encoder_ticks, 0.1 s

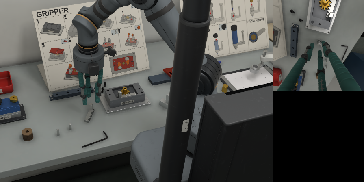R joints 17 -61 33 105 -13 50 -117, 473 209 61, 0 0 -100, -53 -84 1, 34. Torso joints 704. Base. Camera -575 488 951, 72 -31 -62, -36 -93 5
2238,1357,2418,3243,1899,2614,721,34,704,0,0,2048

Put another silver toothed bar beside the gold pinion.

2240,1354,2426,3246,1902,2602,725,34,704,0,0,2048
